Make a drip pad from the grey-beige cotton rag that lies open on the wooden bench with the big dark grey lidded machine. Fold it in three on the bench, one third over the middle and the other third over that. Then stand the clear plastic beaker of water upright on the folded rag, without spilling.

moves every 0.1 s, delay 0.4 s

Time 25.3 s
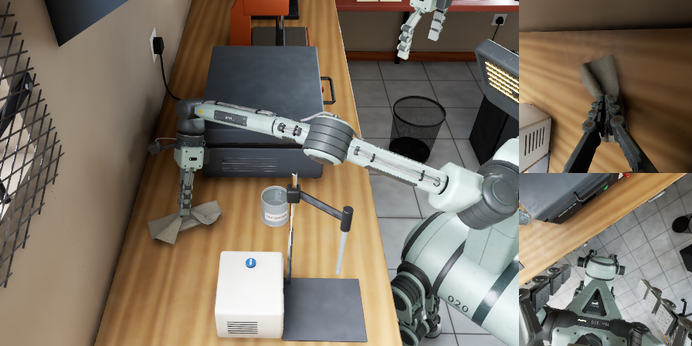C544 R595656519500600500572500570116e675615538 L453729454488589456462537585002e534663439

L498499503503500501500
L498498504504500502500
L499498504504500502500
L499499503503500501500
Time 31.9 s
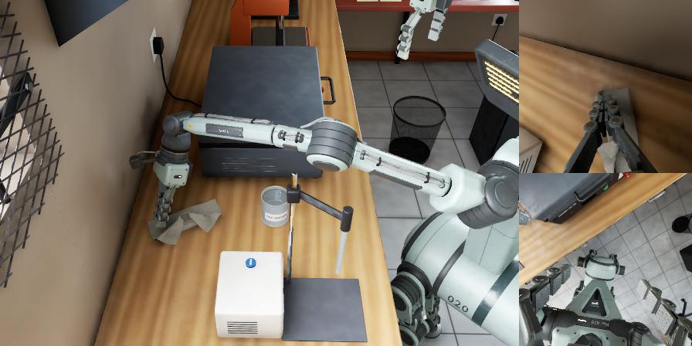C544 R595656519500600500572500570116e675615538 L440726443473590466451518585000e535658430

hold
hold
hold
L500494498500500501508
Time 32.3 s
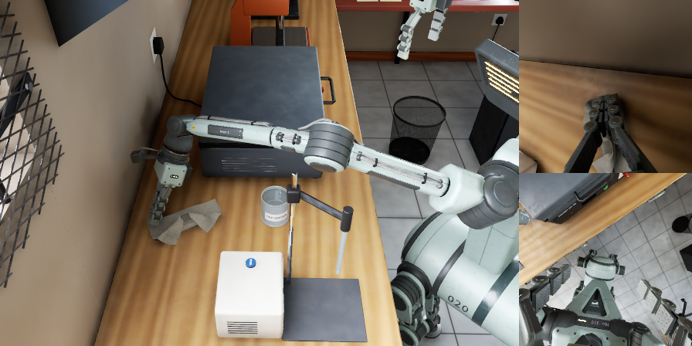C544 R595656519500600500572500570116e675615538 L437729446465587466463521590000e534661432

L501488496500499501516
L504484494501496500500
L505485493502492500517
L506490493503488501500
L507497493504485501504
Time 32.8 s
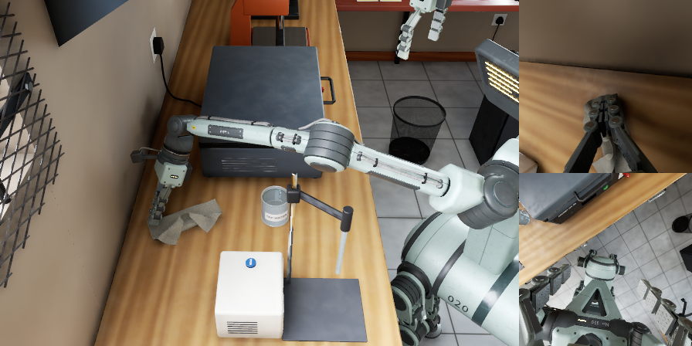C544 R595656519500600500572500570116e675615538 L436728446465587466463521591000e534660431

L507500494504483501500
L506500494504482501500
L507500494504483501500
L507500494504483501503
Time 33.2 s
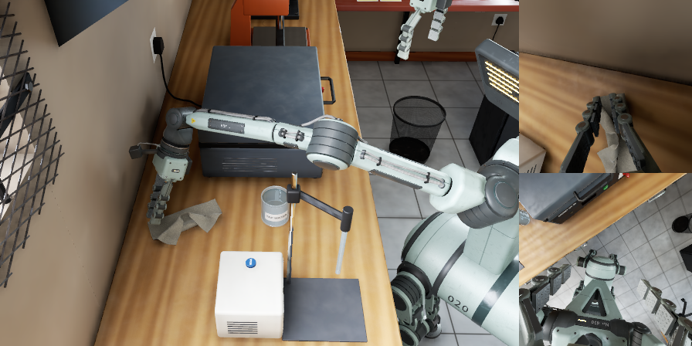C544 R595656519500600500572500570116e675615538 L439722443468588464453518586017e535658430

L507500493504483501500
L507500494504483501500
L506500493504483501500
L507500493504483501503
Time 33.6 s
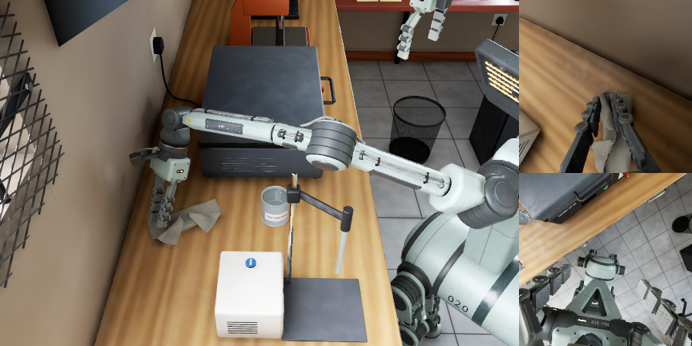C544 R595656519500600500572500570116e675615538 L442722441476590463431512572019e534659430

L507501494504483501500
L506500494504483502500
L507501494504484501500
L506503495504486501500
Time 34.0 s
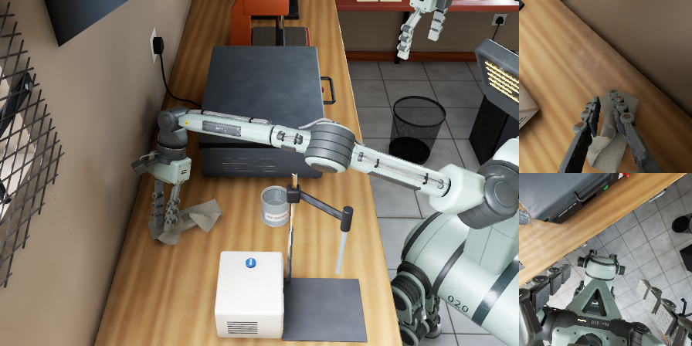C544 R595656519500600500572500570116e675615538 L445722438484592463415506552022e534660430

L504511497503490501500
L502518498501494500500
L501519499
L500517500
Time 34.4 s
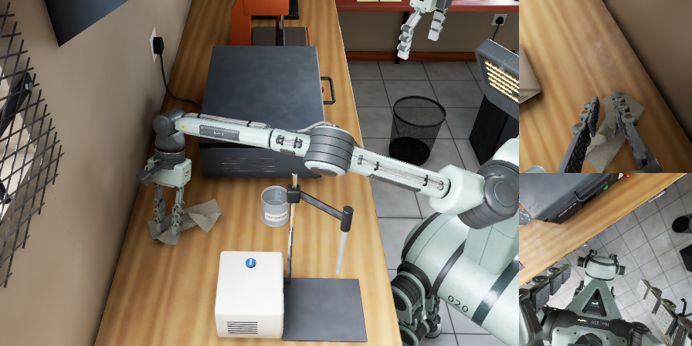C544 R595656519500600500572500570116e675615538 L448722435491594466404501528025e533661428

L500513500
L500510500
hold
hold
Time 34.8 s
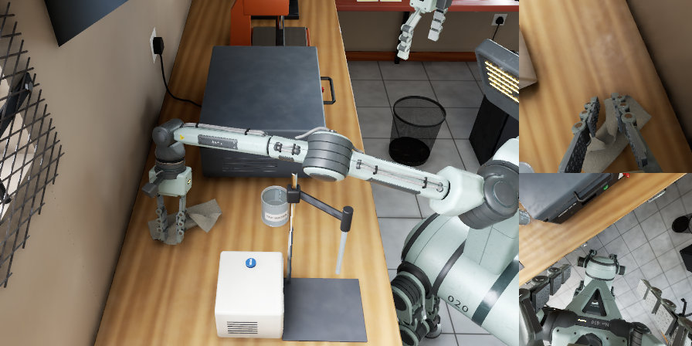C544 R595656519500600500572500570116e675615538 L449729434494594468402500518025e533663427

hold
L499503500501500500495
L498503500500500500489
L497503501
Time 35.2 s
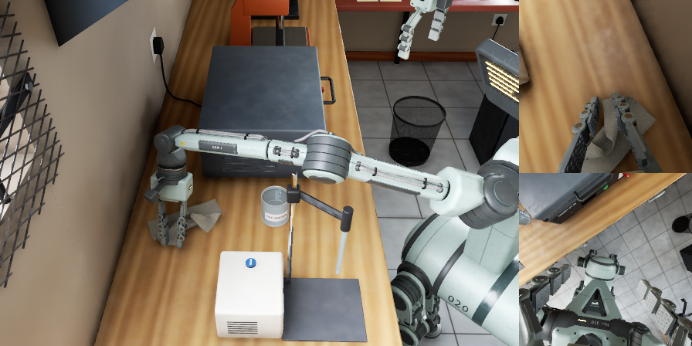C544 R595656519500600500572500570116e675615538 L449732434494594467402500518025e532664426

L497504501500501499483
L497504501
L497504500500500499493
L496503500
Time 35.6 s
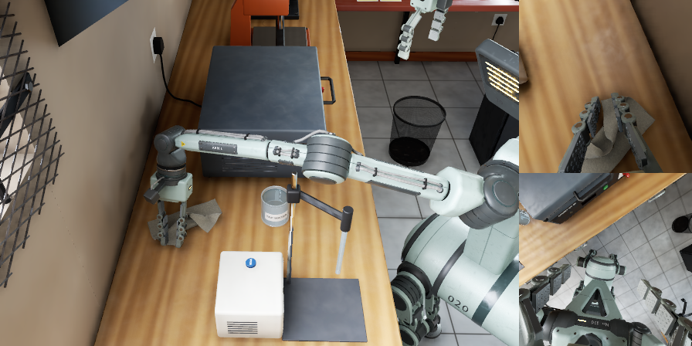C544 R595656519500600500572500570116e675615538 L448732434493594468402499518025e532664426

L496504500500500499495
L497505500e502503511
L498503500500501500500e503495514
L497500501499504500500
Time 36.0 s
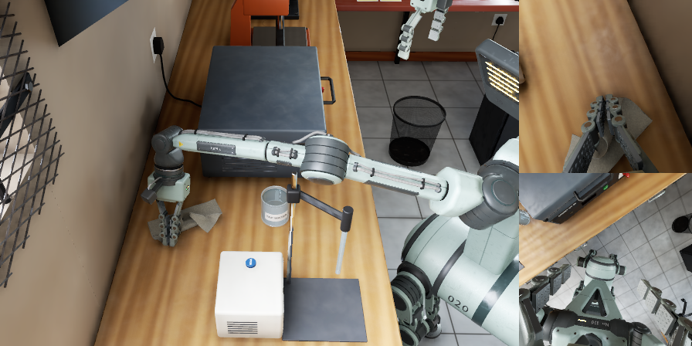C544 R595656519500600500572500570116e675615538 L447733434494595468402500518003e532667428

L497496502499507499500
L497489502498511499500
L497485503497514500500e501489494
L498489502498510500500
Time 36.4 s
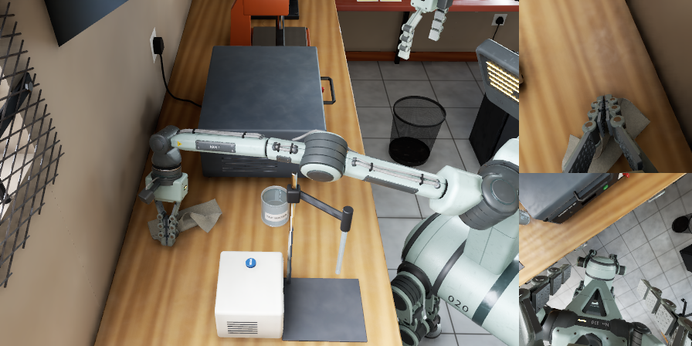C544 R595656519500600500572500570116e675615538 L446733434494595468402500518002e532668433

hold
hold
hold
L499498502498507500500
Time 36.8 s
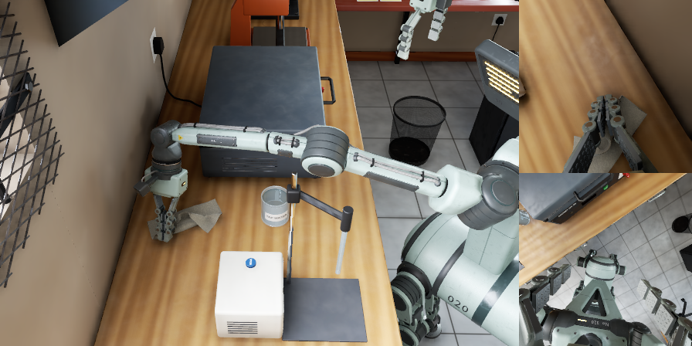C544 R595656519500600500572500570116e675615538 L445729436490594466406502534002e533665433

L497495504497515500500e501491493
L497494505496517500500e503490490
L497495504497517500500e502489492
L497496503497517500500
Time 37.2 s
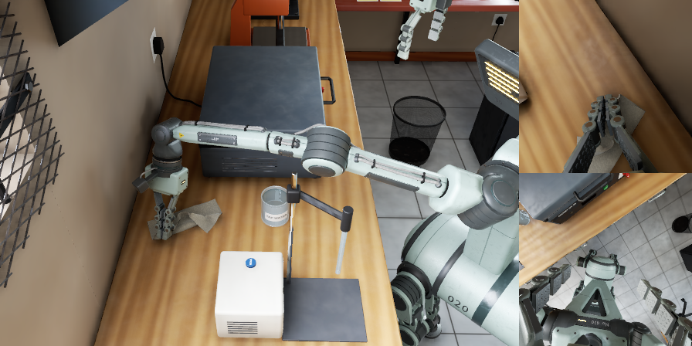C544 R595656519500600500572500570116e675615538 L444728436489593466407502536002e533664432

L497497503497517500500
L496498503496517500500
L496499504496517500500
L496500504496516501500
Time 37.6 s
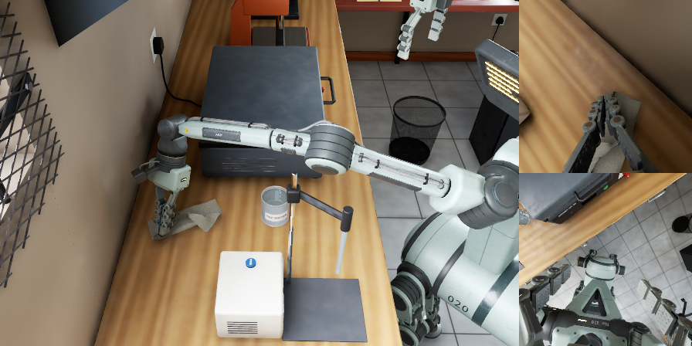C544 R595656519500600500572500570116e675615538 L443726438480592465418504558002e534660429

L496499504496516501500
L495500505496515500500
L494503506496512499500
L490507509495506498500
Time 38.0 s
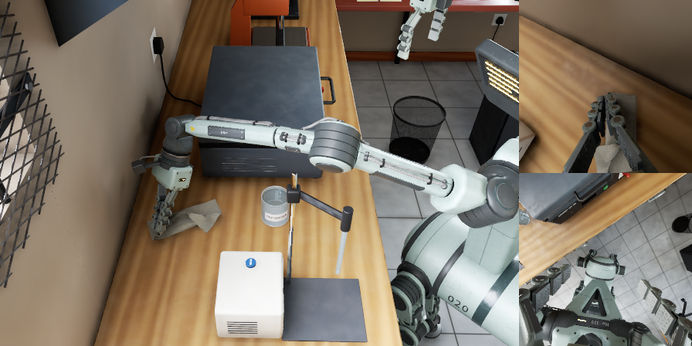C544 R595656519500600500572500570116e675615538 L441725439471590466436508577002e536656425

L488509512495502498500
L490510510
L494508505499500500500
L498504502
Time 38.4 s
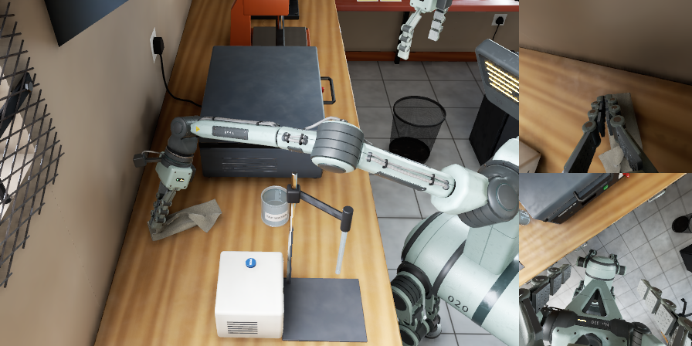C544 R595656519500600500572500570116e675615538 L439725441464588468455514588002e536655424

hold
hold
hold
hold
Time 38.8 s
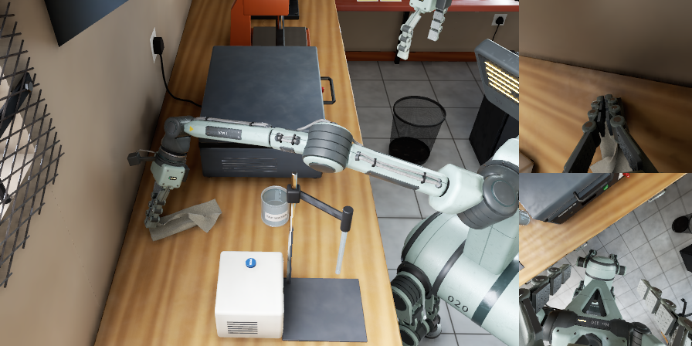C544 R595656519500600500572500570116e675615538 L435729445466587464456519588002e533663433

hold
L499501502499500500500
L498501503498500499511
L499501503
L499499503500501500524
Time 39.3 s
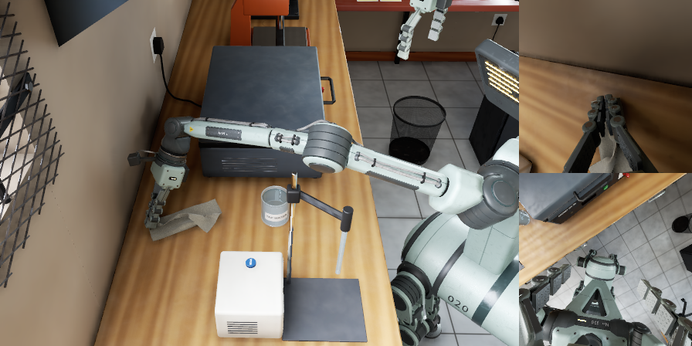C544 R595656519500600500572500570116e675615538 L435729445465587464456519588002e533663433

L499498503
L499499504502500501500
L498500505503500502500
L498499504504500502500
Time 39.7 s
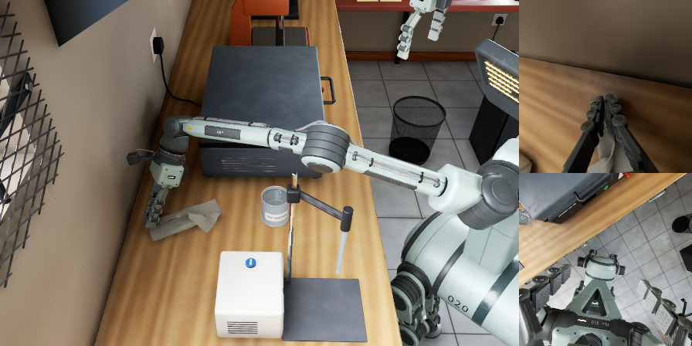C544 R595656519500600500572500570116e675615538 L434730446466586463457521588010e533665436

L500499503
L500499501
hold
hold
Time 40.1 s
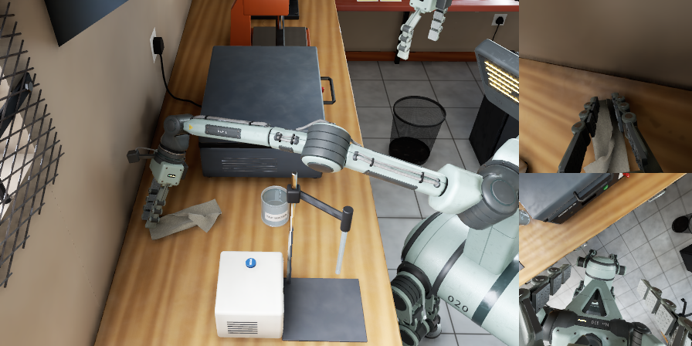C544 R595656519500600500572500570116e675615538 L434729448464587466457517589026e533665435

L500494500
L501488500
L504483500501503497500
L508483499501506494500
L512488498501509491500
